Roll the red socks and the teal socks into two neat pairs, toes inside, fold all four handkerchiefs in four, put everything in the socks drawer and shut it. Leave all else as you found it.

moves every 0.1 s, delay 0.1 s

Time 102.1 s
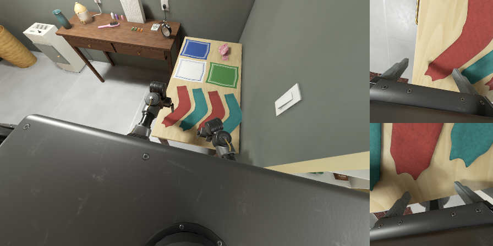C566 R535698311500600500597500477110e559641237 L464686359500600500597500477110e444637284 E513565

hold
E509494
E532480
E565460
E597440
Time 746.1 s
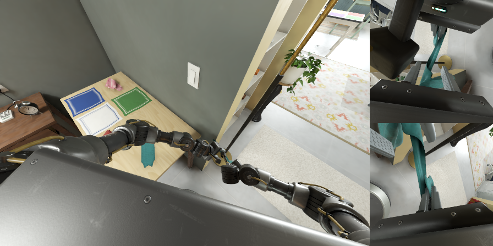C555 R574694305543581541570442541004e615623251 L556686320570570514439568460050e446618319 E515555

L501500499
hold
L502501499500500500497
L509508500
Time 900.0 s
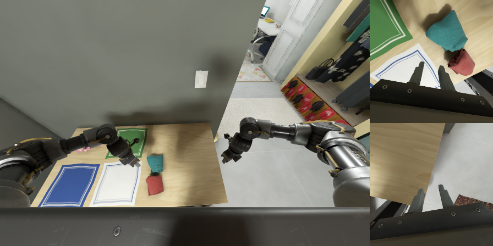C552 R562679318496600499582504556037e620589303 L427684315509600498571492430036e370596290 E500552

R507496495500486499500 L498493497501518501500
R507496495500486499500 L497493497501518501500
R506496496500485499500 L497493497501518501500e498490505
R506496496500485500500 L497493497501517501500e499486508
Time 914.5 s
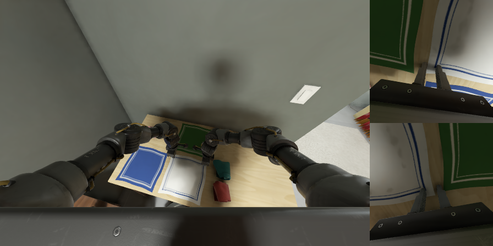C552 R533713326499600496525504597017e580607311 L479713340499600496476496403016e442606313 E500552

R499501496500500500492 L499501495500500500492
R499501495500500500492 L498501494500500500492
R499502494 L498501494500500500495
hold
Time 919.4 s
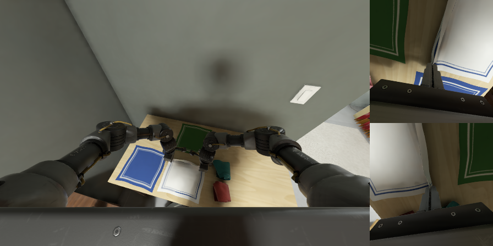C552 R528702313500600502525498597003e583606311 L476702329500600503476503403002e422603315 E500552

R490477462504500499500e481492509 L488477461504500499500
R488485459505500498500e467489513 L486485458505500499500
R488498459505500498500e459494510 L486498458505500499500
R489509461505500498500e459506500 L486509459505500499500
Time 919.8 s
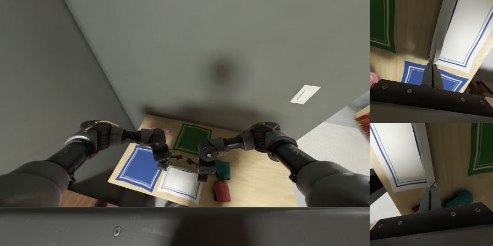C552 R523694297502600509525491596003e572603315 L471694312502600510476510403002e411603312 E500552

R491518464505500498500e464520488 L488519462505500499500
R492524466505500498500e470528479 L489524465505500499500
R493526469505500498500e475529476 L490526468505500499500
R493526471504500499500e479526476 L490526471505500499500
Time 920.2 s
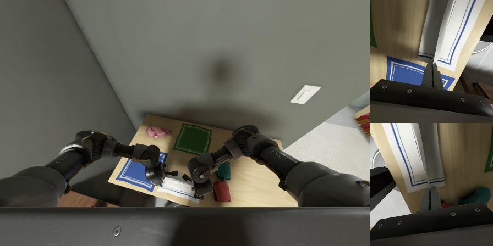C552 R520700284504599516524484596003e562610310 L467700299504599516476516404002e407610305 E500552

R494523475e486521479 L491523475
R495518481501499499500e495518481 L492519481
R498511490e501512487 L496511490
R501505496500500500500
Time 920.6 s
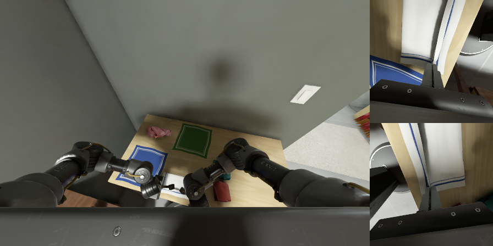C552 R517710273505598520524479595003e556621300 L463710287505598520476520405002e402616297 E500552

hold
L499501501
hold
hold
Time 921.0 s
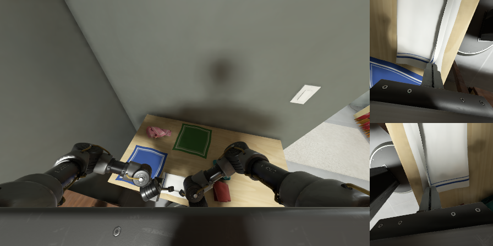C552 R516711273505598520524479595003e556621299 L463711287505598520476520405002e401616297 E500552

R501501500 L498502497
R501501500500500500506 L497502493500500500510
R501501499 L497502494500500500507
R501500498499500499511 L498501497500500500508
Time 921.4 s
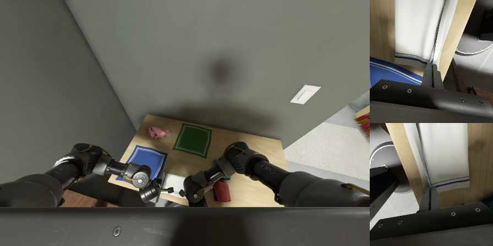C552 R516711272505598520524479595003e556621299 L462711285505598520476520405011e400617296 E500552

R500500498 L500500498
R499500499500500500511 L500500498500500500512
R499500497498500501500 L499500496498500501500
R498500493496500501503 L499500493496501501511
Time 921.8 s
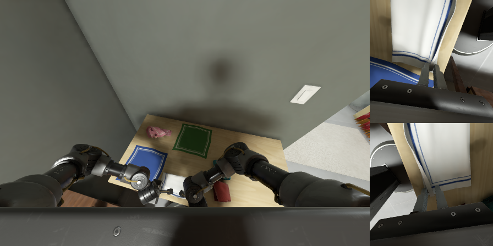C552 R516711271505598519524480595025e556622299 L462711284505598519476520405023e401617295 E500552

R498500492495500502500 L499500492495501501500
R498500491494500502503 L498500491494500501503
R498500491494500501500 L498500490494500502500
R498497491494500501500 L498498491494500502500
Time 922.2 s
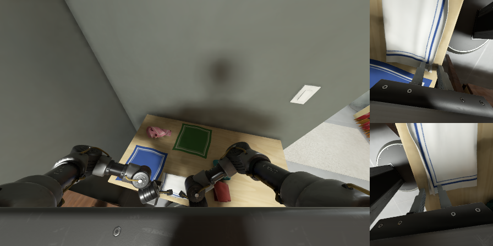C552 R515711268503599512524488596031e558621299 L461711280503599512476512404030e401618295 E500552

R498487493494500502500 L498487493494500501500
R499476495494500502500e501489511 L498475496495500501500
R499470496495500501500e495484516 L499470497495500502500
R499471498495500501500e489478520 L500471497495500502500e514486521
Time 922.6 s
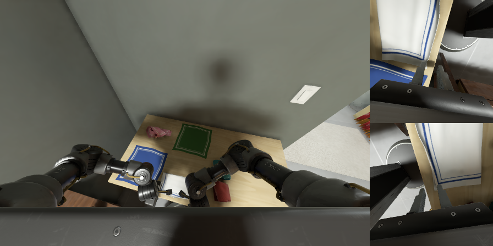C552 R515704265501600504524496597031e558617304 L460704277502600504475504403030e403616298 E500552

R500481498e491483515 L500481498e511488517
L499493500498500501500
hold
R500500500
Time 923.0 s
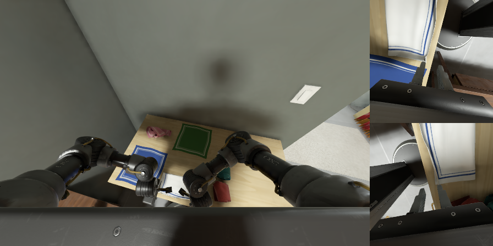C552 R515698264500600500524500597031e556613307 L460698277500600500475500403030e405613302 E500552

hold
R499496504499496500500e496492506 L500495509500501500500e503490511
R497487511499489500500e489479516 L498485525500503500500e502474523
R495481517499483500503e486471520 L497477538500505500503e497467525
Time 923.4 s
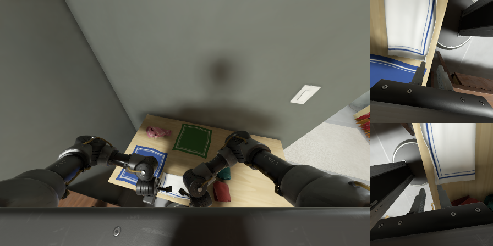C552 R514697266500600499520501598031e554609311 L460696280500600500474500403030e406608307 E500552

R495479519499481499500e489471518 L496475543500505500500e493467520
R495480518499482499500e494475515 L496476541500505500500e493468517
R494479517499482500500 L496475541500505500500e496461521
R495479517499481500500 L496475541500505500500e497461519
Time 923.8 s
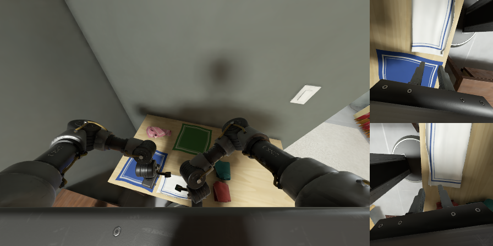C552 R512688273501600498494502600034e551598317 L458686297500600500467500406033e404593315 E500552

R496479518499481499500e494473513 L497475541500505500500
R496480519499482499500e493470513 L496475542500506500500
R494480518499482500500e495471512 L495476541500506500500
R494479517499482500503 L495475541500505500500
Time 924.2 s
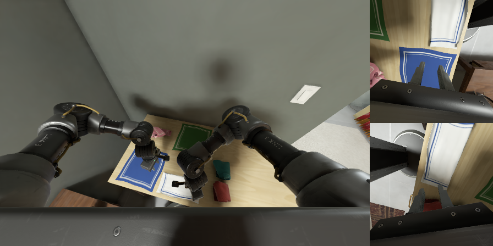C552 R510679281502600497467503594034e549586323 L456676314500600500460500408033e401580320 E500552

R495478518499481499500 L497475542500505500500
R496479518499481499500 L497475541500505500500
R495480519499482500500 L497475542500505500500
R495480518499482500500 L496475542500505501500
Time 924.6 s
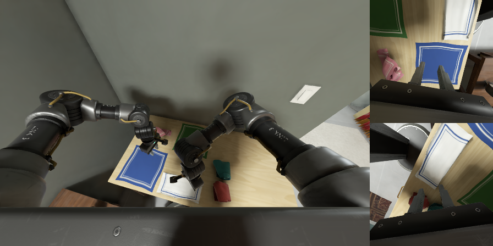C552 R508671288504600497446505584037e548578325 L455667330500600500454500411033e401572322 E500552

R495479518499482500500e498471506 L496475541500505501500
R495479518499482500500e496469505 L496475541501505500500
R495479518500482499500 L496475541501505500500
R496484513500486500500 L497481531500504500500
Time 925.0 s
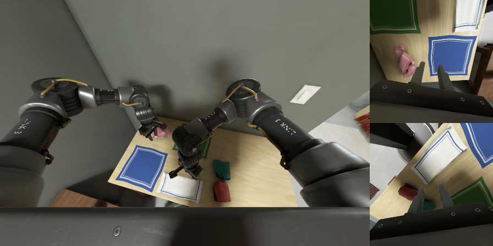C552 R506662296505600496423506564037e547564328 L453655349500600500447500416033e404561325 E500552

R498492507500493500500 L499490516
R500498502499498500500
hold
L500500500
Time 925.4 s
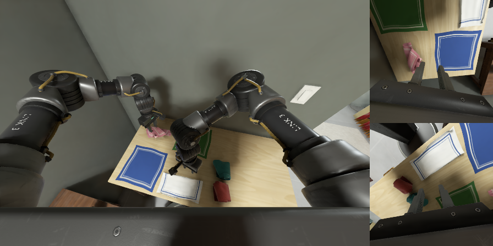C552 R505658299505600496417507556037e548562329 L453651355500600499444499417033e406559326 E500552

hold
B500500501
B500500509
B500500524
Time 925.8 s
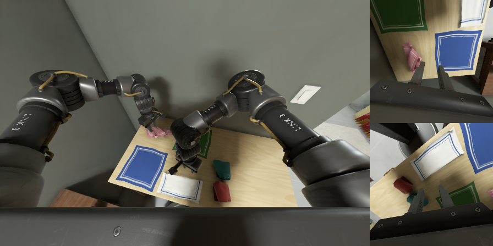C552 R505659299505600496417507556037e547562329 L453651356500600499444499417033e405559326 E500552

L498500499 B500500541
B500500555
R497500499 L496500499 B500500564
B500500565
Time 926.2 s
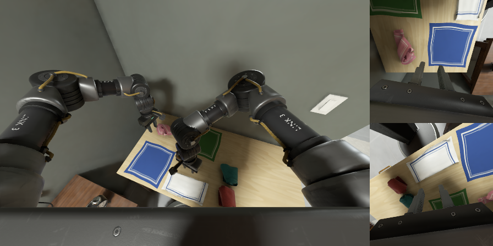C552 R505659299505600496417507556037e548562328 L452651355500600499444499417033e405559326 E500552

B500500563
L502499499 B500500556
B500500544
B500500528
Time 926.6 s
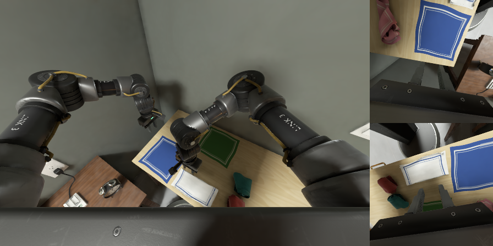C552 R505659299506600496417507556037e548562329 L452651355500600500444500417033e406559326 E500552

L502500501 B500500512
R502500501 L503500501
hold
hold
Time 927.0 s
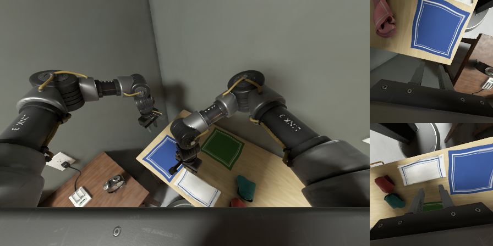C552 R505659299506600496417507556037e548562329 L453651356500600500444500417033e406559326 E500552

hold
hold
hold
R500504500e500504500 L500504500e500504500
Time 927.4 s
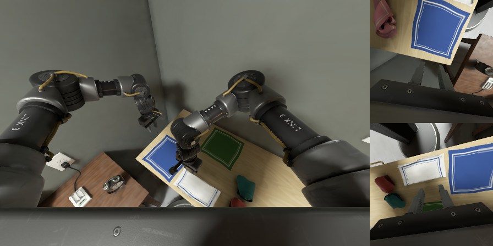C552 R505659299505600496417507556037e548562329 L453651356500600500444500417033e406559326 E500552

R501510500e500510500 L501510500e500510500
R501517500e500517500 L501517500e500518500
R500523500e500523500 L500523500e500523500
R500529500e500528499 L499529500e501527500
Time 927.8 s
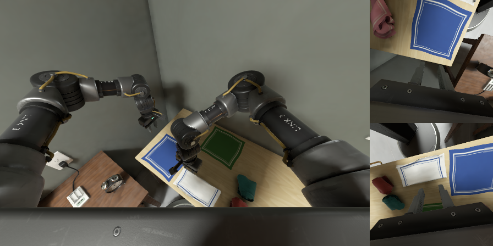C552 R505659299505600496417507556037e548562329 L453652356500600499444499417033e405560326 E500552

R500525500e500524499 L500525500e501523500
R500519500e500519500 L501519500e500518500
R500519500e500519500 L501519499e500519500
R500518499e500519500 L500518499e499519500
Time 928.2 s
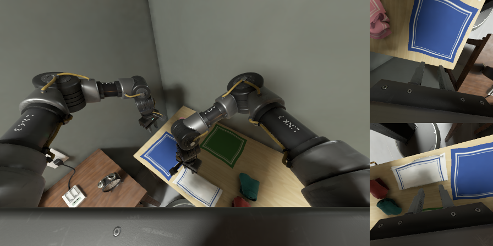C552 R505661299505600496417507556037e548564328 L453653355500600500444499417033e406561326 E500552

R500519500e500520500 L500519500e500520500
R500519500e500519500 L500519500e500520500
R500519500e500519500 L500519500e500519500
R500519500e500519500 L500519500e500518500
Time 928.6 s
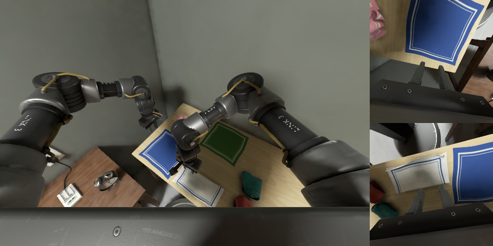C552 R505661299505600496417507556037e548564328 L453653355500600499444499417033e406561326 E500552

R500519500e500519500 L500519500e500519500
R500517500e500517500 L500517500e499518500
R500512500e500513501 L500512500e499515500
hold
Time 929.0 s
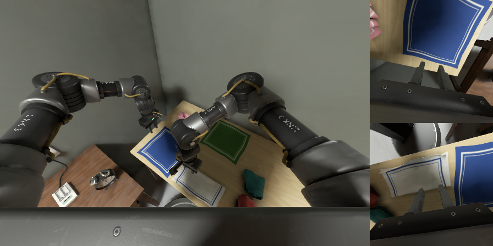C552 R505659299505600496417507556037e548562328 L453652355500600499444499417033e406560326 E500552

hold
hold
hold
hold
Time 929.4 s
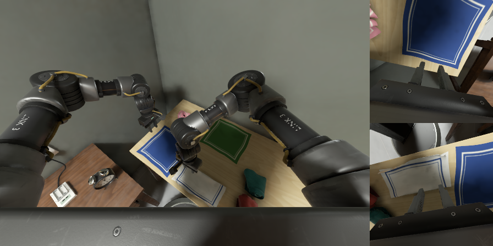C552 R505659299505600496417507556037e548562329 L453651356500600500444499417033e406559326 E500552

R500501500
R494508502
R482521505
R474530507
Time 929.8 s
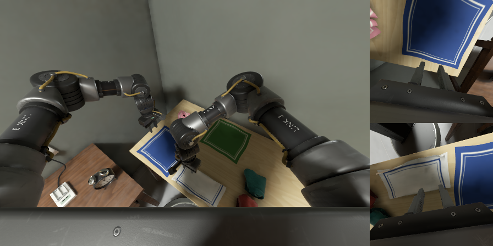C552 R502663300505600496417507556037e545565328 L453651356500600500444499417033e405559326 E500552

R470533509501500500500
R477533507
R488533503
R498527501e500525493
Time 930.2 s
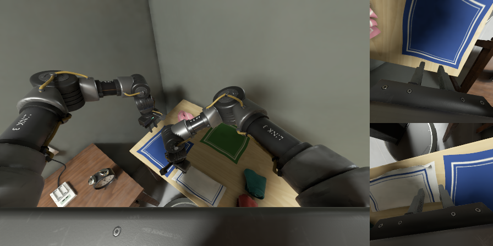C552 R493677303506600496417507556037e538576323 L453652356500600500444500417033e406559326 E500552

R501518500e505521495
R501509500e505514497
R500504500e502506499
R500502500500500500495
